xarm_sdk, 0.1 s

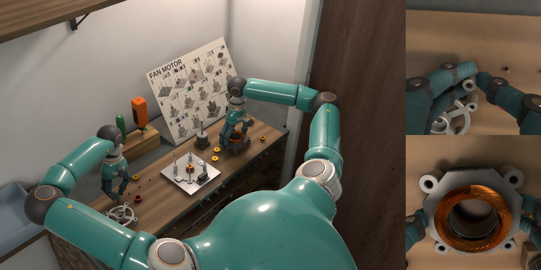R 544 -311 47, 0 -1 -100, -18 98 0, 85, tips 0 -52 145, 12 51 147, -12 51 147. L 538 176 51, -1 5 -100, 19 -98 -5, 0, tips 0 10 145, 12 -6 146, -12 -9 146. Base. Camera -371 440 1046, 64 -42 -64, -56 -83 -1
right.set_servo_cartesian([544.2, -310.5, 47.4, -179.7, -0.2, -169.8])
right.set_gripper_position(574)
right.move_thumb(0.0, -51.7, 145.5)
right.move_index(11.5, 50.5, 146.6)
right.move_middle(-11.5, 50.5, 146.5)
left.set_servo_cartesian([537.7, 176.5, 50.8, -177.1, 0.2, 10.9])
left.set_gripper_position(0)
left.move_thumb(0.0, 10.0, 144.6)
left.move_index(11.5, -5.5, 146.3)
left.move_middle(-11.5, -8.8, 146.4)
base.move(0.0, 0.0, 0.0)

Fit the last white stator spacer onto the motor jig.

right.set_servo_cartesian([544.3, -310.7, 47.4, -179.7, -0.2, -169.7])
right.set_gripper_position(473)
right.move_thumb(0.0, -10.3, 137.5)
right.move_index(11.5, 16.6, 142.6)
right.move_middle(-11.5, 16.6, 142.5)
left.set_servo_cartesian([531.3, 155.2, 76.8, -177.1, 0.2, 11.9])
left.move_thumb(0.0, 1.8, 140.9)
left.move_index(11.5, 0.6, 143.9)
left.move_middle(-11.5, -1.7, 143.3)
